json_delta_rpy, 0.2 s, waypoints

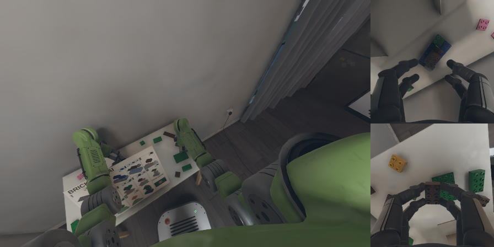R 504 -121 70, 0 0 -100, -99 11 0, 25, tips 19 -19 147, 18 22 146, -18 20 146, -18 -21 146. L 521 321 138, 0 0 -100, 33 94 0, 57, tips 18 37 146, 18 -36 147, -18 -36 147, -18 36 146. Base. Camera 104 -20 907, 57 -17 -81, -29 -96 0

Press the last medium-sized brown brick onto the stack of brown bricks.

{"right": {"position": {"x": 0.1, "y": -0.1, "z": 0.0}, "rotation": {"roll": 0.0, "pitch": 0.0, "yaw": -0.1}, "grip": 0.08, "thumb": {"thumb_x": -0.1, "thumb_y": 31.2, "thumb_z": -15.9}, "index": {"index_x": 0.0, "index_y": -42.1, "index_z": -23.8}, "middle": {"middle_x": 0.0, "middle_y": -41.0, "middle_z": -24.0}, "ring": {"ring_x": 0.0, "ring_y": 40.2, "ring_z": -22.5}}, "left": {"position": {"x": 0.0, "y": -0.1, "z": 0.0}, "thumb": {"thumb_x": 0.0, "thumb_y": 0.7, "thumb_z": 0.7}, "index": {"index_x": 0.0, "index_y": -0.1, "index_z": 0.0}, "middle": {"middle_x": 0.0, "middle_y": -0.3, "middle_z": 0.0}, "ring": {"ring_x": 0.0, "ring_y": 0.1, "ring_z": -0.1}}, "base": {"forward": 1.2, "left": 0.2, "turn_left": 0.5}}
